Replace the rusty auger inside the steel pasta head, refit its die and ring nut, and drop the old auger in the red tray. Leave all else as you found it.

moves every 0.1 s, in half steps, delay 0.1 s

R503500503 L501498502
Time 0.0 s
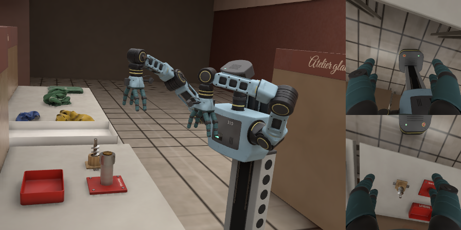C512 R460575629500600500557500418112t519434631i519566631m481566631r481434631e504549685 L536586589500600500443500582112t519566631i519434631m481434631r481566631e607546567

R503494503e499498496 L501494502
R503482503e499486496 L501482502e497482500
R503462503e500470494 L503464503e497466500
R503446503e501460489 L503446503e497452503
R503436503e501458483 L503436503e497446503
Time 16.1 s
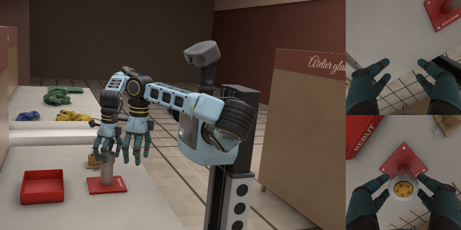C512 R445612558499600500549500587056t519464631i519536631m481536631r481464631e450546634 L478591504500600500524500597056t519536631i519464632m481464632r481536631e547548472

R503498503500638500500
R500500503500638500500
R500500503498636501500e521472490
R500500503500636500500
R501498502500636500500
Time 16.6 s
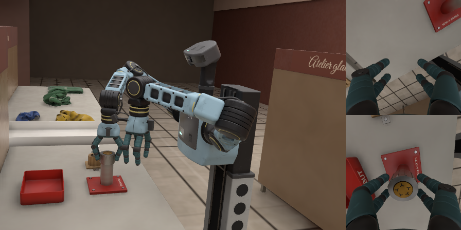C512 R445612558499600500600501495056t519464631i519536631m481536631r481464631e455538632 L478591504500600500524500597056t519536631i519464632m481464632r481536631e547548473

R501498502499636498500
R503498503498636501500
R503498503498636501500
R503498503500636500500e533468480
R501498502499638498500
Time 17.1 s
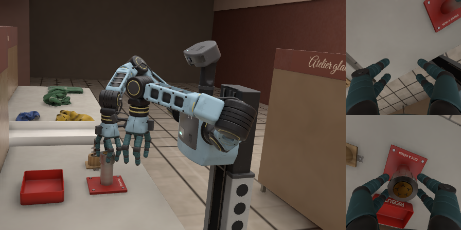C512 R445612558500600501549501413055t519464631i519536631m481536631r481464631e461532629 L478591504500600500524500597056t519536631i519464632m481464632r481536631e547548473

R503500503500630500500e568450457
R500498503500592500500e567454458
R498496504498550501500
hold
hold
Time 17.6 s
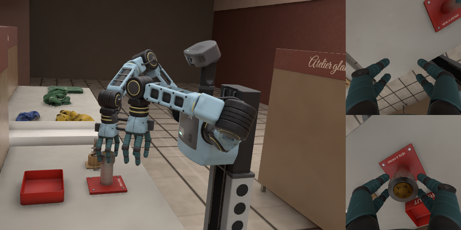C512 R445612558500600501481501402055t519464631i519536631m481536631r481464631e470525623 L478591504500600500524500597056t519536631i519464632m481464632r481536631e547547472

R500500503
hold
Rt500512500i500488500m500488500r500512500
hold
Rt500505500i500496500m500496500r500504500
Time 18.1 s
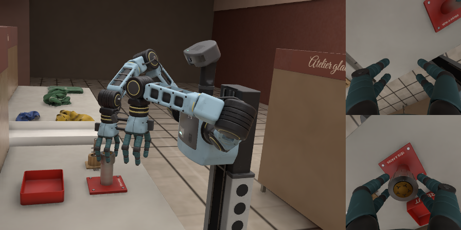C512 R445612558500600500479500402044t519470632i519531631m481531631r481469631e471524623 L478591504500600500524500597056t519536631i519464632m481464632r481536631e547548472

Rt500507498i500488497m500488497r500513497
Rt500518494i500472490m500471490r500529490
Rt500528488i500459480m500459480r500542480
Rm500460480r500541480
hold
R501496502500476500500t499525490
R501496502500432500500
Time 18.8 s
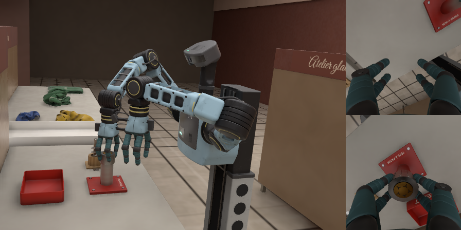C512 R445612558500600500480500402036t519474630i519527631m481526631r481473631e471524623 L478591504500600500524500597056t519536631i519464632m481464632r481536631e547547472

R501496502500394500500
R501496502500372500500
R501496502500364500500
R501496502500364500500
R501496502501364502500
